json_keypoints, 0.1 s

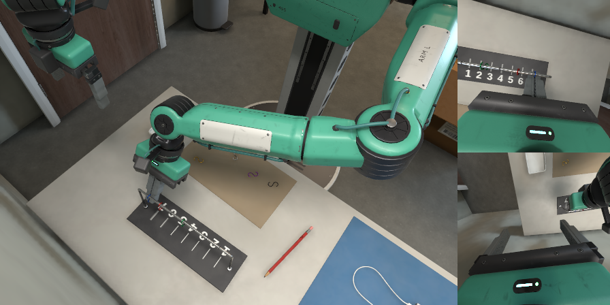R 649 -244 306, 0 0 -100, 0 100 0, 110. L 688 -70 98, 48 -1 -88, -2 -100 0, 1. Camera 873 218 798, -46 -26 -85, -56 83 5
{"right": {"points": [649.7, -244.5, 425.5, 649.4, -309.3, 305.4, 649.5, -179.3, 305.6]}, "left": {"points": [629.9, -68.9, 203.6, 687.4, -80.5, 98.4, 687.9, -59.1, 98.5]}}

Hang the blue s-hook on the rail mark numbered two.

{"right": {"points": [649.5, -244.2, 425.5, 649.4, -309.2, 305.5, 649.5, -179.2, 305.6]}, "left": {"points": [626.8, -68.5, 208.3, 684.6, -79.6, 103.3, 685.0, -59.6, 103.3]}}
